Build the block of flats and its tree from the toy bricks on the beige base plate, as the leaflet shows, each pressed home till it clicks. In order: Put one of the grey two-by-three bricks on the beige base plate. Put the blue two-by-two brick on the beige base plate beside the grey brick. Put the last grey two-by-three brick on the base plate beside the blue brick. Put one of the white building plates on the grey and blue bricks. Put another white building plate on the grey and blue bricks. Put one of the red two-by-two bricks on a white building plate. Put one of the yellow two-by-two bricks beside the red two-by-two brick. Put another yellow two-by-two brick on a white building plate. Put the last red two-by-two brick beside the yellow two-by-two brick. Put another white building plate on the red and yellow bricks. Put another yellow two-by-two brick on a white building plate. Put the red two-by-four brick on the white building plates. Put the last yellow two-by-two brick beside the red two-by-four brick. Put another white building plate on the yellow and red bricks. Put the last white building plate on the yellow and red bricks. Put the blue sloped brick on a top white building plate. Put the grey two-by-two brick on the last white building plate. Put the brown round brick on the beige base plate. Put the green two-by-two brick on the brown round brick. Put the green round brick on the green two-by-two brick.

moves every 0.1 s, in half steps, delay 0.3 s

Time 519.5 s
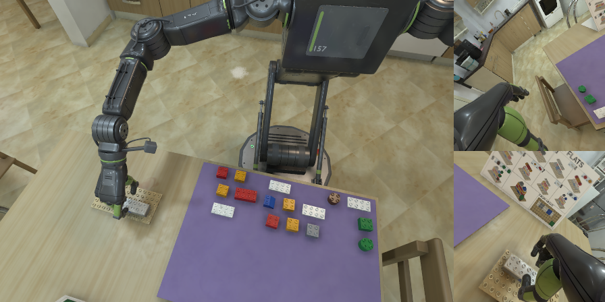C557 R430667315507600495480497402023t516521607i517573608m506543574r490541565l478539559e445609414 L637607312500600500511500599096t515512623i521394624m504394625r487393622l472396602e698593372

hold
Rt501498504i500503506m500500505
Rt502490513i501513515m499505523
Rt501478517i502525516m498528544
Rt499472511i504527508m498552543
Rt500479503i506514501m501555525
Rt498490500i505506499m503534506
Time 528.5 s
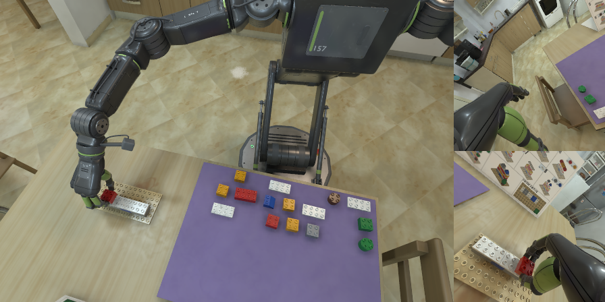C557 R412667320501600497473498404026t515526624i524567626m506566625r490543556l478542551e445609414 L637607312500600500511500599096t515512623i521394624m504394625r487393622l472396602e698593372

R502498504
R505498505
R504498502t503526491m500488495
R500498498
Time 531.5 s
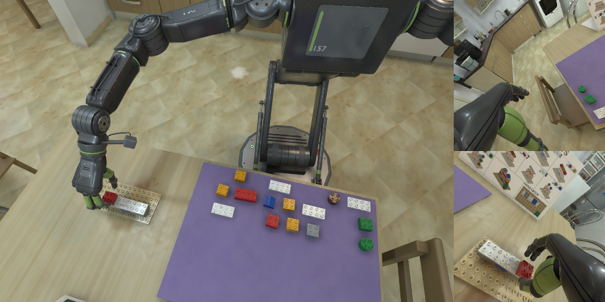C557 R417663320501600498473498404040t515519624i524574625m506574625r490540563l478539557e445607415 L637607312500600500511500599096t515512623i521394624m504394625r487393622l472396602e698593372

R607506516
R608506513502502500500
R606504514
R606504514500502500500
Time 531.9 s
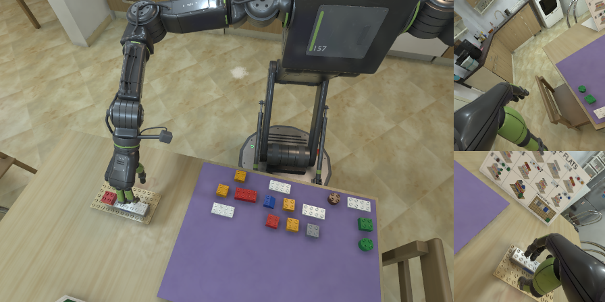C557 R438663323500600498472498404039t515520624i524574625m506574625r490540566l479539560e443602422 L637607312500600500511500599096t515512623i521394624m504394625r487393622l472396602e698593372

R607504516
R609506515
R606504514500502500500
R602504514e513536460
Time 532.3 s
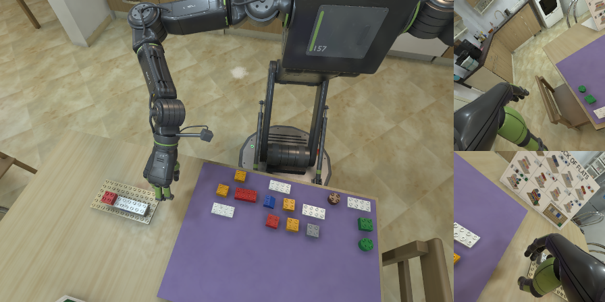C557 R462665326499600499471499404039t515520624i524574625m506574625r490540566l479539560e443603422 L637607312500600500511500599096t515512623i521394624m504394625r487393622l472396602e698593372

R596506515e519540455
R578508511e518536462
R553510508502500500500
R527508505
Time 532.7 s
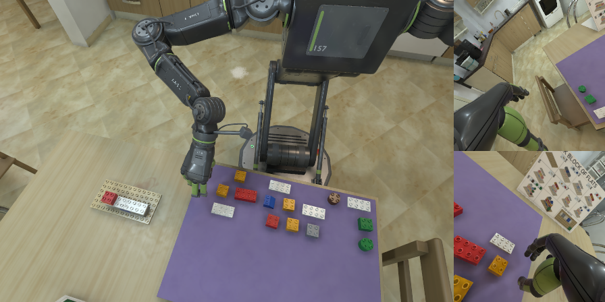C557 R485666328499600499470499405039t515520624i524574625m506574625r490540566l479539560e446610415 L637607312500600500511500599096t515512623i521394624m504394625r487393622l472396602e698593372

R510508503
hold
hold
hold
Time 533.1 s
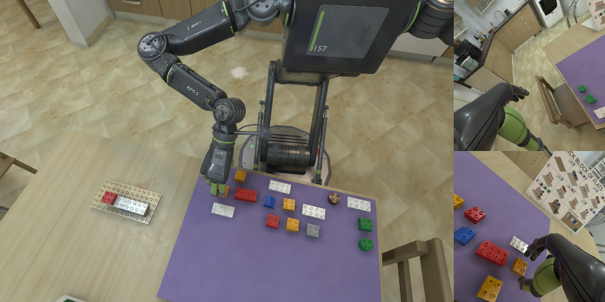C557 R495669330499600500470500405039t515520624i524574625m506574625r490540566l479539560e449617409 L637608312500600500511500599096t515512623i521394624m504394625r487393622l472396602e698593372

hold
hold
R498500502
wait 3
R500504498
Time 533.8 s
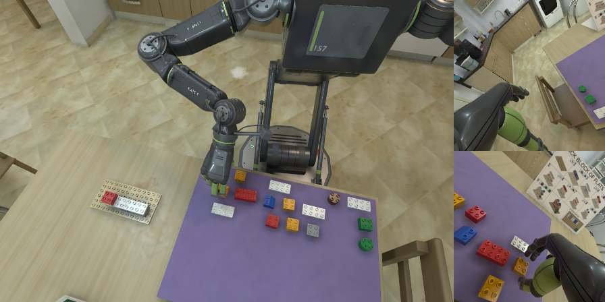C557 R495669330499600500470500405039t515520624i524574625m506574625r490540566l479539560e449617409 L637608312500600500511500599096t515512623i521394624m504394625r487393622l472396602e698593372

R497510494498502498500
R497522494
R500530496t500506500i500494500m500495500
R500526500t500504500i500498500m500499500
R500516502t501517496i499491498m500492498r500500498l500500498
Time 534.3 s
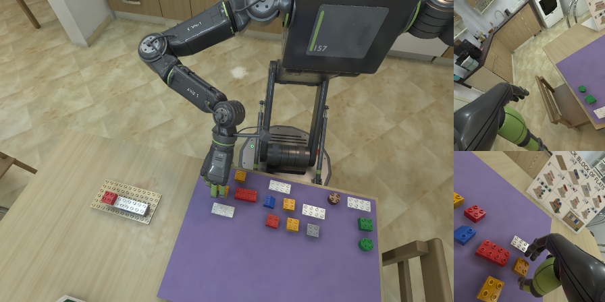C557 R494671329500600500470500405039t515520624i524574625m506574625r490540566l479539560e449618409 L637608312500600500511500599096t515512623i521394624m504394625r487393622l472396602e698593372

R500506502t500504500i500495500m500496500r500500501l500499500
Rt500497501i500501501m500499501r500500501
R500500500t501514496i499493498m500494498r500500499l501500500
Rt503532488i498485495m499487494r500500497l501501498
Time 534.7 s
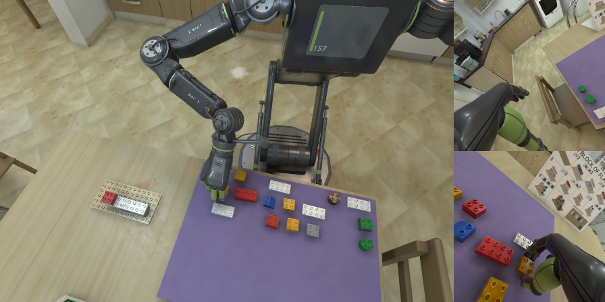C557 R494676328500600499469499405029t515526624i524570625m506570625r490540565l479539559e450620409 L637608312500600500511500599096t515512623i521394624m504394625r487393622l472396602e698593372

Rt505542480i497480492m499481491
R500496502t505540481m499482492r500500497l501500497
R496486500t505540481i498478493m500481492r500500497
R486476500m500480492l500500498
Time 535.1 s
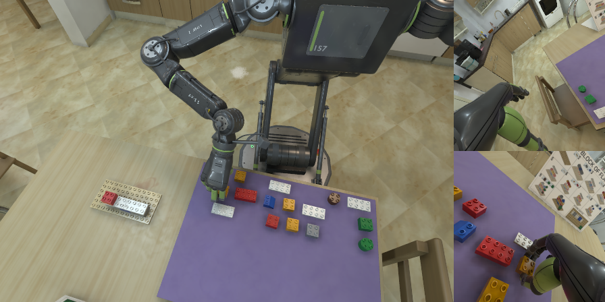C557 R494677328500600499469499405026t515527624i524568625m506568624r490540564l479539558e450620409 L637608312500600500511500599096t515512623i521394624m504394625r487393622l472396602e698593372

R459472495r500500497l500500498
R431476492t505537483i497480493m499481493l500500498
R410482488500498500500t504535485i497482494m499483493r500501497l500501498
R400484486t504532487i497483495m499484494l500501498
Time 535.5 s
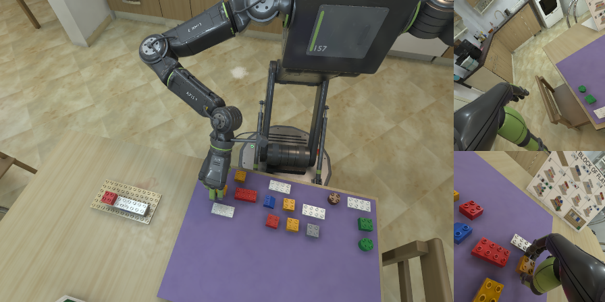C557 R492674328500600499469499405025t515528624i525568625m507569625r490540561l479539555e449619409 L637608312500600500511500599096t515512623i521394624m504394625r487393622l472396602e698593372

R396486486t504531488i497484495m499485494r500501498
R396488486t504529488l500501499
R396488486498498500500t504529489i498485495m499486494r499501499l500501499
R397486484t503528490m499486495
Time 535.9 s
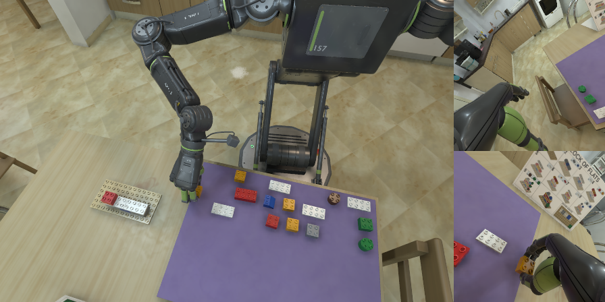C557 R472670325500600499470499405026t515528624i524568625m507569625r490541558l479540552e445610416 L637607312500600500511500599096t515512623i521394624m504394625r487393622l472396602e698593372

R397486484r500501499l500501499
R397486484t503529489r500501499
R400488486498498500500
R406488487t503531488i498484495r500501500
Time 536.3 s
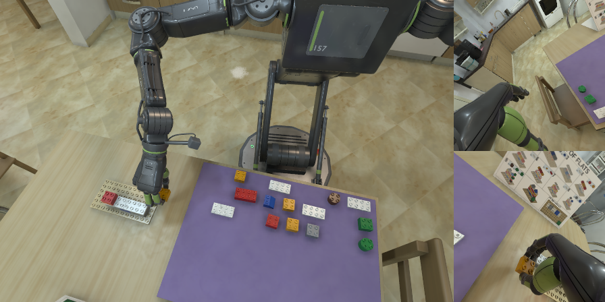C557 R449667321500600498471498404026t516527624i523568625m507568625r490542557l478541551e444605420 L637607312500600500511500599096t515512623i521394624m504394625r487393622l472396602e698593372

R424492491t503532487m499485494
R449500494500498500500i498483495
R473502497
R492504499
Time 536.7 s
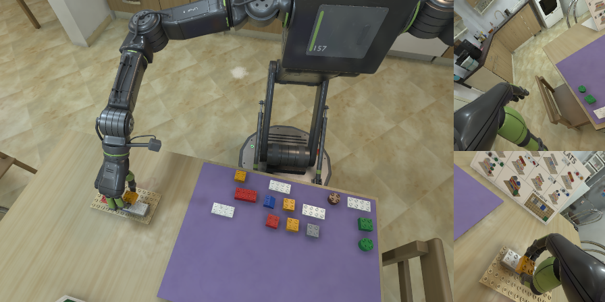C557 R427665318501600497472497404026t515527624i523568625m506568625r490543556l478542551e444606418 L637607312500600500511500599096t515512623i521394624m504394625r487393622l472396602e698593372

hold
hold
hold
hold
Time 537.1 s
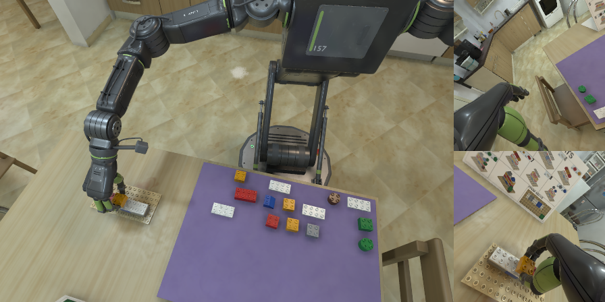C557 R421666317501600497472497404026t515528624i523568625m506568625r490543556l478542551e445608415 L637607312500600500511500599096t515512623i521394624m504394625r487393622l472396602e698593372

hold
R502496502
hold
R502496502
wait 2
R496502502500502502500
R493508505502502502500
R495508505
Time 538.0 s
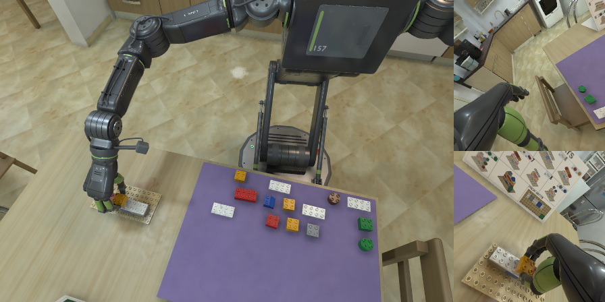C557 R422666317501600497472497404026t515528624i523568625m506568625r490543556l478542551e445608415 L637607312500600500511500599096t515512623i521394624m504394625r487393622l472396602e698593372

R498506502
hold
R500500502
R502498504
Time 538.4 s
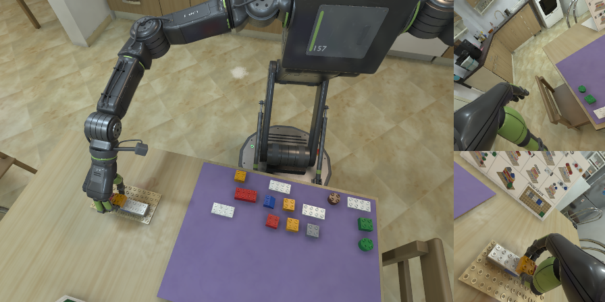C557 R420668318500600498472498404026t515528624i523568625m506568625r490543556l478542551e445608414 L637607312500600500511500599096t515512623i521394624m504394625r487393622l472396602e698593372

hold
R502498500
R500498496e501498494
R498498500e500496498
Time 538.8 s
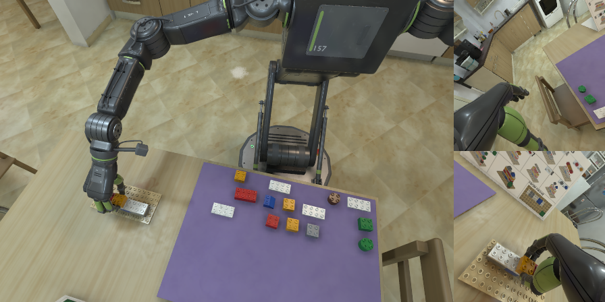C557 R420669318500600498472498404026t515528624i523568625m506568625r490543556l478542551e445609414 L637607312500600500511500599096t515512623i521394624m504394625r487393622l472396602e698593372

R498498504e498494500
Re498496500
R502502504
R504508502
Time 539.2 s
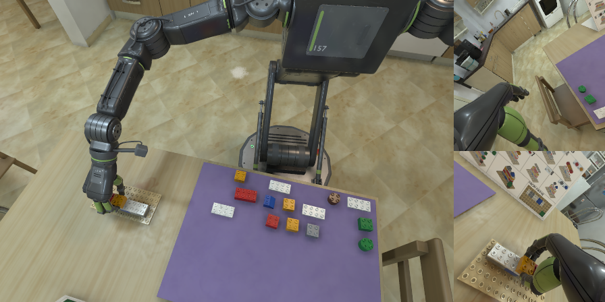C557 R420669317500600498471498404026t515528624i523568625m506568625r490543556l478542551e445608414 L637608312500600500511500599096t515512623i521394624m504394625r487393622l472396602e698593372

R504514502
R502518502502500500500
R502524502504500500500
hold
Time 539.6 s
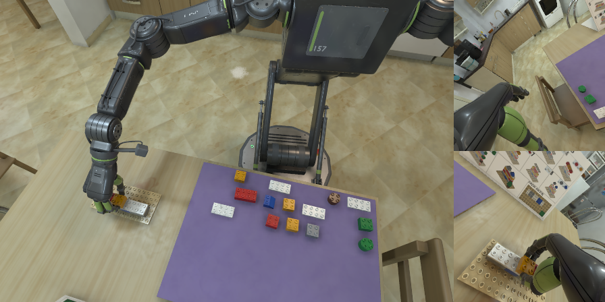C557 R420669318500600497471498404026t515528624i523568625m506568625r490543556l478542551e445608414 L637607312500600500511500599096t515512623i521394624m504394625r487393622l472396602e698593372

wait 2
R502512504t501517495i499492498m500492498
R502504504t500501500i500500501m500499500
R502500502502500500500t500498500i500502500m500502500
R502498502500500500500t500496500i500504500m500504500
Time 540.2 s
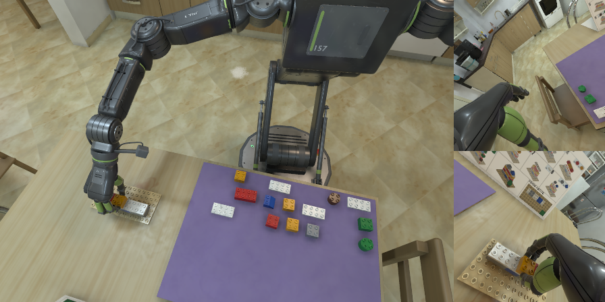C557 R420670318500600498471498404025t515527624i523568625m506568624r490543556l478542551e445609413 L637607313500600499511501599096t515512623i521394624m504394625r487393622l472396602e698593372

R502494504t500493500i500506499m500506500r500499502l500499501
R502490504i500505500m500505500r500498504l501497503
R502482502t500497500i500501500m500501500r500499503l500499504
R506472501r500499506l500499503
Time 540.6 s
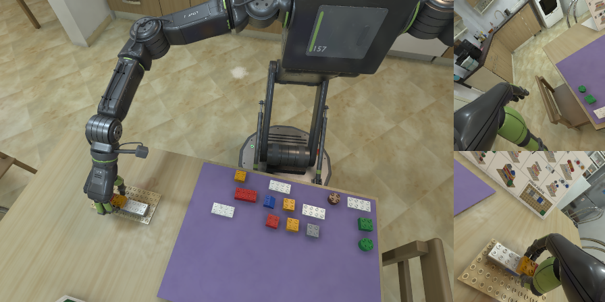C557 R420670317500600498471499404031t515525624i523570625m506571625r490543556l478542551e445608414 L637608312500600500511500599096t515512623i521394624m504394625r487393622l472396602e698594372

R527462509l500501504
R552458516r500499505l501499504
R577474525r500500502l501499504
R594494529r500500502
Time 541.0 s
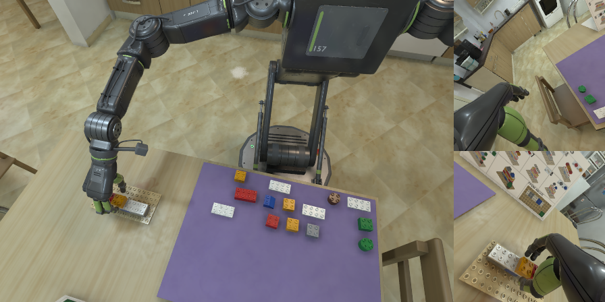C557 R421667318500600498471498404040t515519624i523574625m506574625r490541561l478540555e445607414 L637607312500600500511500599096t515512623i521394624m504394625r487393622l472396602e698593372

R602504528500498500500
R602506528
R600506531502498500500
R602504528
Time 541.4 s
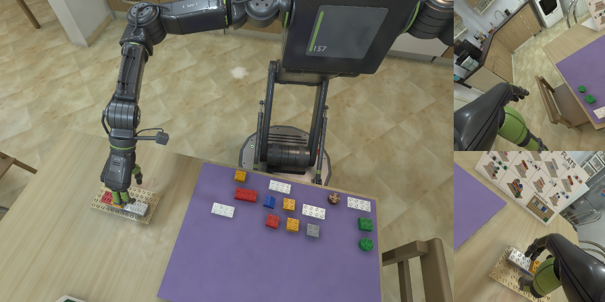C557 R439662323500600498472498404039t515520624i523574625m506574625r490540566l479539559e443601423 L637607312500600500511500599096t515512623i521394624m504394625r487393622l472396602e698593372

R600504529500498498500
R600504529
R602504528500498500500
R602504528
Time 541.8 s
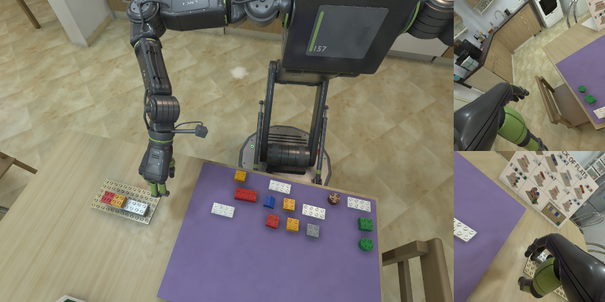C557 R458664328499600499473499404039t515520624i523574625m506574625r490540566l479539560e443601424 L637607312500600500511500599096t515512623i521394624m504394625r487393622l472396602e698593372

R600504529502498500500
R600504529
R598506527500498498500e517544456
R590506526
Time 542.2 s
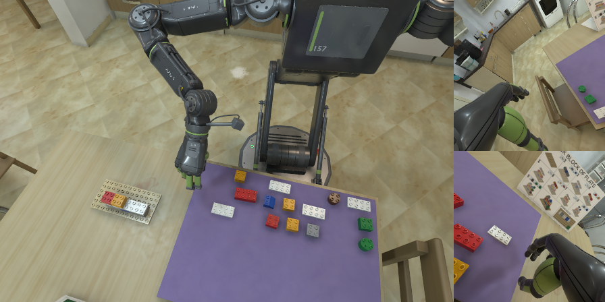C557 R481665334499600499474499403039t515520624i523574625m506574625r490540566l479539560e444605421 L637607312500600500511500599096t515512623i521394624m504394625r487393622l472396602e698593372

R569506520500498500500
R548510515
R525510509
R511506505
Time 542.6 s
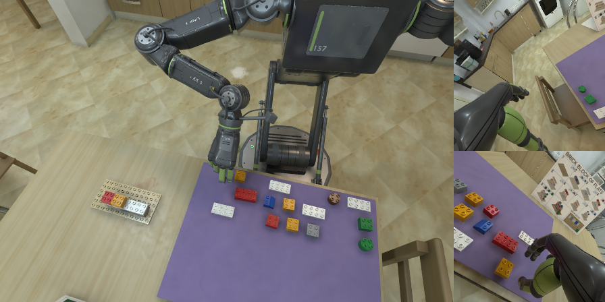C557 R502667340500600499475499403039t515520624i523574625m506574625r490540566l479539560e447615412 L637607312500600500511500599096t515512623i521394624m504394625r487393622l472396602e698593372

hold
R500500502
R498500502
hold
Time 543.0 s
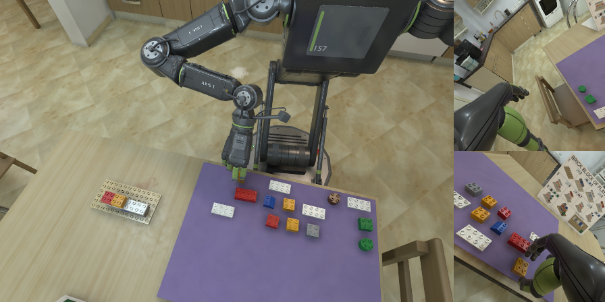C557 R509669341500600500476500403039t515520624i523574625m506574625r490540566l479539560e450620408 L637608312500600500511500599096t515512623i521394624m504394625r487393622l472396602e698593372

R498500500
R498504498
R498512496500498500500
R497524494
R497530494t500505500i501495500m500495500
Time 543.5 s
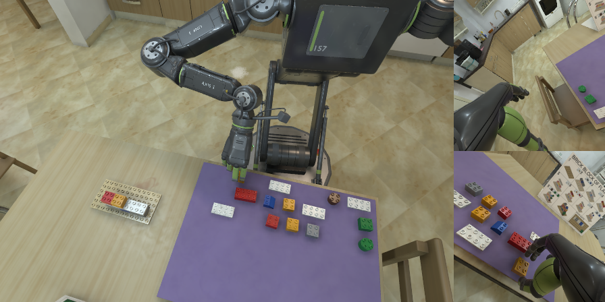C557 R509670341500600500476500403039t515520624i523574625m506574625r490540566l479539560e450620408 L637607312500600500511500599096t515512623i521394624m504394625r487393622l472396602e698593372

R498526498t501503500i500499500m500499500
R498518502t502517497i499492499m500493499r500500498l500500498
Rt500503500i500495500m500496500r499500500l500501500
R500500502t500496501i500499500l500500501
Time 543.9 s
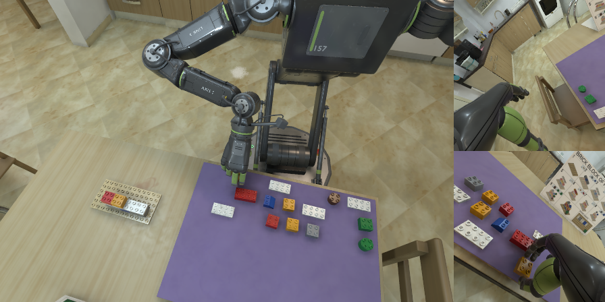C557 R508675340500600500477500403034t515522624i524571625m506571625r490540566l479539560e451622409 L637608312500600500511500599096t515512623i521394624m504394625r487393622l472396602e698593372

R500500500t501512497i500494498m500495498r500500499l501500500
Rt503530489i498487496m500488495r500500497l500500497
R500500502t505543481i498481494m499483493l501500497
R500496502t505540482m499483493r500500497l501500497
R498486500t505540481i498479493m499481492r500500497l501501498
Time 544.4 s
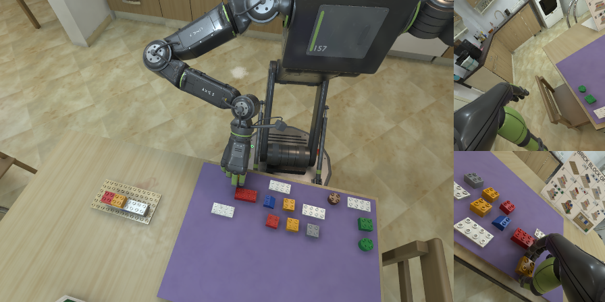C557 R508677340499600500477500403029t515524624i523568625m506568625r490540566l479539560e451623409 L637608312500600500511500599096t515512623i521394624m504394625r487393622l472396602e698593372

R492476497l500500498
R467468490t504538482r500500497l500500498
R442466483t504537483i497480493m500482492l500500498
R419474475500502500500t504535485i497481494m500483493r500501497l500501498
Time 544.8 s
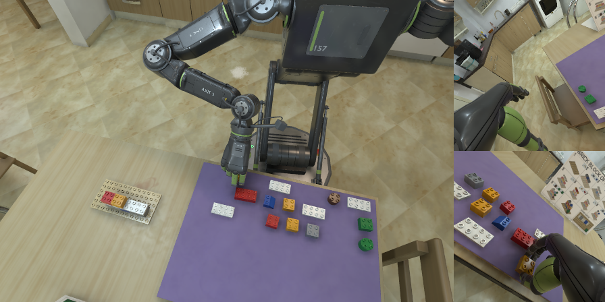C557 R508676340500600500477500403025t516528624i524568625m506568624r490540562l479540556e451623409 L637608312500600500511500599096t515512623i521394624m504394625r487393622l472396602e698593372

R406486471t503534486m500484494l500501498
R400490469t503533486i499482494r500501498
R400492469t503532487i499482495r500501499l500501499
R400490467498502500500i498483495m499485494r500501499l500501499
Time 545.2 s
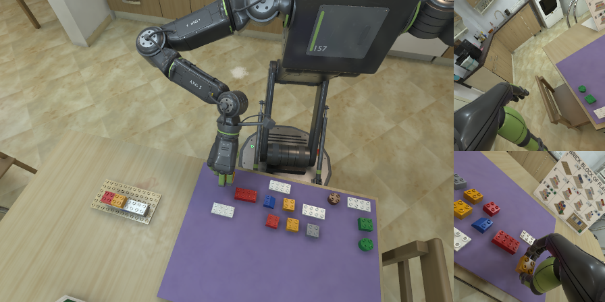C557 R496670336499600500476500403025t516528624i523568625m506568624r490540559l479540553e447614414 L637607312500600500511500599096t515512623i521394624m504394625r487393622l472396602e698593372

R402492467t503531487r500501499
R400490469500502500500t503530488r500501499
R402490469r499501499
R402490467498502500500
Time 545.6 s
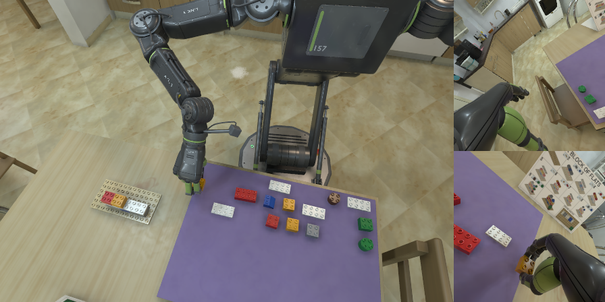C557 R474668329500600499475499403026t516528624i524568625m506568625r490542557l478541551e444606420 L637607312500600500511500599096t515512623i521394624m504394625r487393622l472396602e698593372

R402492467
R404490469500502500500
R410490472500502500500e505508471
R431496478e505508475
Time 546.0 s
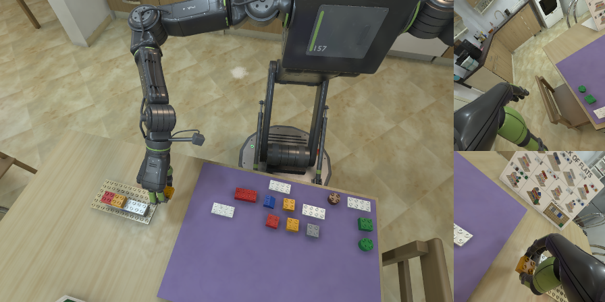C557 R452666322501600499474499403026t516528624i523569625m505568625r490543556l478542551e444604420 L637607312500600500511500599096t515512623i521394624m504394625r487393622l472396602e698593372

R452500485e504506481
R475504493
R490504499
hold
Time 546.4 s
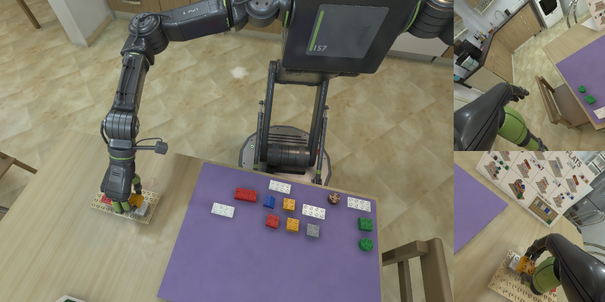C557 R432665316501600499473499404026t516528624i523569625m505568625r489543556l478542551e445606415 L637607312500600500511500599096t515512623i521394624m504394625r487393622l472396602e698593372

hold
hold
R498504504496498500500t502530488i499483495
R495510507
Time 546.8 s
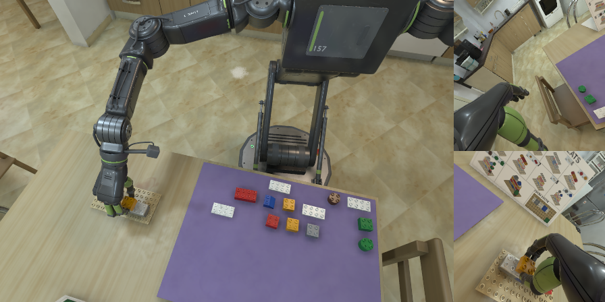C557 R429666315501600498473499404026t516528624i523569625m505568625r489543556l478542551e445607413 L637607312500600500511500599096t515512623i521394624m504394625r487393622l472396602e698593372

R495510507498498500500
R498506504
hold
R502500502
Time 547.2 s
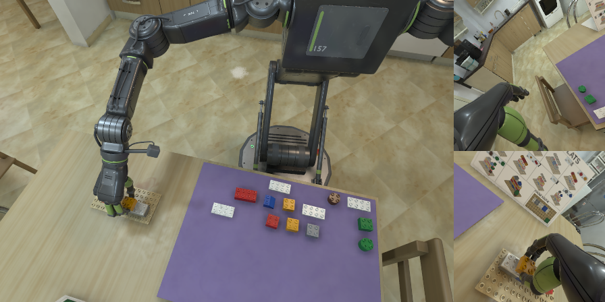C557 R428668315501600497474497404026t516528624i523568625m505568625r489543556l478542551e445607414 L637607312500600500511500599096t515512623i521394624m504394625r487393622l472396602e698593372

R502500504
hold
R502500502
R502500498
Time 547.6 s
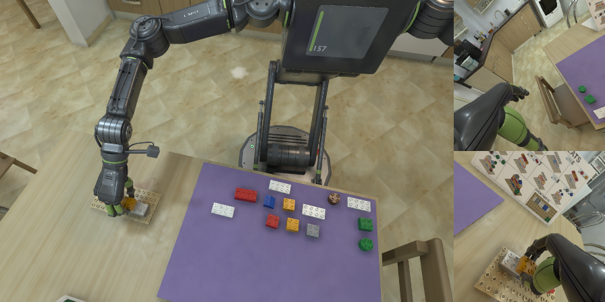C557 R428669315501600496474497403026t515528624i523568625m505568625r489543556l478542551e445608414 L637607312500600500511500599096t515512623i521394624m504394625r487393622l472396602e698593372

R498500500
R496500502
R498502504
R502502502
